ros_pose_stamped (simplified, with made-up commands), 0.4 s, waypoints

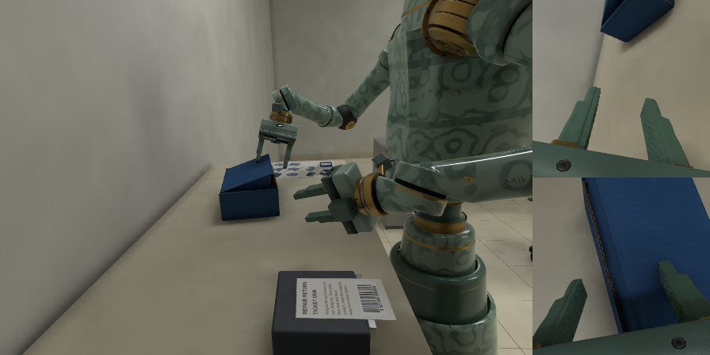R 460 -9 111, 13 60 -79, 95 16 28, 71. L 328 313 111, 83 -45 -34, -40 -3 -92, 40. Base. Camera 269 866 349, 22 -93 -30, -97 -21 -7
right_pose: {position: {x: 0.4600, y: -0.0094, z: 0.1114}, orientation: {x: -0.577, y: -0.748, z: -0.296, w: 0.140}}
right_gripper: {position: 0.0706}
left_pose: {position: {x: 0.3279, y: 0.3129, z: 0.1108}, orientation: {x: -0.494, y: 0.653, z: -0.523, w: 0.237}}
left_gripper: {position: 0.0405}
base: {forward: 0.0000, left: 0.0000, turn_left: 0.000}

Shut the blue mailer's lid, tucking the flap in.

right_pose: {position: {x: 0.4575, y: -0.0098, z: 0.1041}, orientation: {x: -0.589, y: -0.745, z: -0.266, w: 0.165}}
right_gripper: {position: 0.0704}
left_pose: {position: {x: 0.2641, y: 0.3879, z: 0.1010}, orientation: {x: -0.534, y: 0.637, z: -0.487, w: 0.267}}
left_gripper: {position: 0.0485}
base: {forward: -0.0001, left: 0.0001, turn_left: 0.000}
